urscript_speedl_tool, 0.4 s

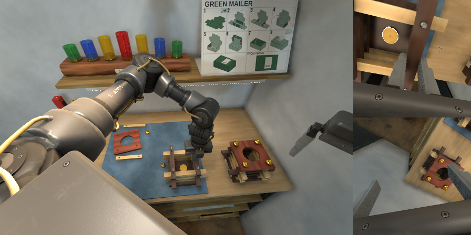R 320 295 138, 0 100 0, -73 0 68, 110. L 89 615 336, 0 100 0, 100 0 8, 19. Base. Head 32 46. Camera 763, 0 72 70, 100 0 0

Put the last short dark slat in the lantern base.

speedl(in_tool([0.000, 0.000, 0.000, 0.00, 0.00, 0.00]), a=5) # right
rq_move(0) # right
speedl(in_tool([0.001, 0.001, 0.050, 0.00, -0.01, 0.00]), a=5) # left
rq_move(176) # left
set_base([0.000, 0.000, 0.000])
set_head([0.00, 0.00])
